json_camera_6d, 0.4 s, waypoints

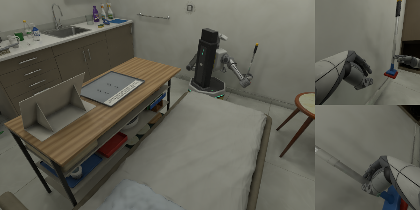R 1314 -443 2706, 13 -58 81, 99 8 -10, 15, tips 16 34 134, 25 65 135, 8 65 134, -11 46 60. L 1038 -517 2877, 62 78 -8, -78 62 -7, 12, tips 16 -37 134, 25 -65 135, 7 -65 135, -11 -43 71. Base. Camera 1630, 0 -81 -58
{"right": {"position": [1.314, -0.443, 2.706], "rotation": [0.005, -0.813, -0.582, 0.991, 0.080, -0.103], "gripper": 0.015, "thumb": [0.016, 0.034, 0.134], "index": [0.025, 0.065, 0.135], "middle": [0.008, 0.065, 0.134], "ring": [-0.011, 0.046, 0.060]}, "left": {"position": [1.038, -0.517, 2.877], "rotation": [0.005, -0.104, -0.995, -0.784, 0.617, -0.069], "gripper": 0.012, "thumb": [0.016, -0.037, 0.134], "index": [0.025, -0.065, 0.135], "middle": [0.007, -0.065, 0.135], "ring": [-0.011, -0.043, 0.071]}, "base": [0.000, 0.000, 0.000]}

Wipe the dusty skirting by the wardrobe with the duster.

{"right": {"position": [1.314, -0.443, 2.706], "rotation": [0.004, -0.813, -0.583, 0.991, 0.079, -0.103], "gripper": 0.000, "thumb": [0.013, 0.060, 0.124], "index": [0.023, 0.053, 0.131], "middle": [0.006, 0.051, 0.128], "ring": [-0.011, 0.045, 0.061]}, "left": {"position": [1.038, -0.517, 2.877], "rotation": [0.005, -0.104, -0.995, -0.784, 0.617, -0.069], "gripper": 0.012, "thumb": [0.016, -0.037, 0.134], "index": [0.025, -0.065, 0.135], "middle": [0.007, -0.065, 0.135], "ring": [-0.011, -0.043, 0.071]}, "base": [0.000, 0.000, 0.000]}
